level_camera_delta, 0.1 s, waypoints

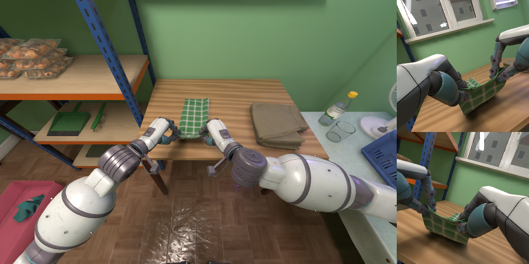R 22 479 367, -39 78 49, -11 -56 82, 0, tips 22 48 154, 31 65 156, 5 63 154. L -97 481 372, 41 79 46, -17 56 -81, 0, tips 22 -47 154, 31 -64 155, 8 -64 156. Base. Head 0 52. Camera 1385, 0 78 62, 100 0 0

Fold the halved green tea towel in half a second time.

R502485518488500500500t504539482i497472487m502490494 L501485518488501501501t504461481i496527487m499514492 B500500500 E495498
